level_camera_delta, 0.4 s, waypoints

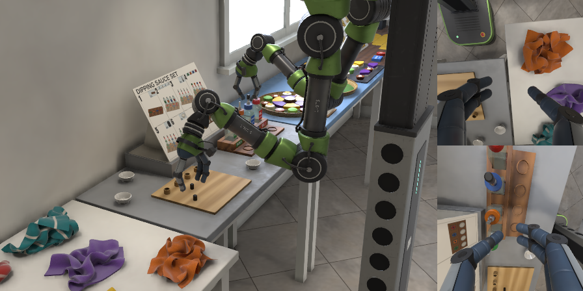R 109 758 2229, 5 100 -1, 95 -5 -32, 21, tips 0 -20 146, 12 18 146, -12 18 146. L -89 770 1496, 0 100 0, -64 0 -77, 59, tips 0 38 145, 12 -38 146, -12 -38 146. Base. Camera 968, -1 40 92, 100 1 0

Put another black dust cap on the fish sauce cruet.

R446550341499465500501t500500500i500499500m500500500 L500500500500500500501t500500500i500500500m500500500 B500500500
